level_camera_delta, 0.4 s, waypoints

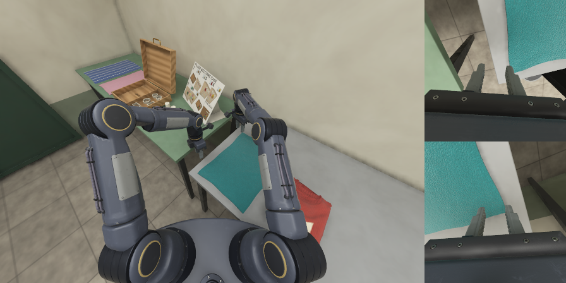R 174 623 628, 12 99 -3, -51 8 86, 34. L -69 624 437, 6 99 -9, 51 -11 -85, 36. Base. Head 0 50. Camera 710, 0 77 64, 100 0 0

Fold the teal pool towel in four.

R532532530507467494497 L508531431502468504497 B500500500 E500499
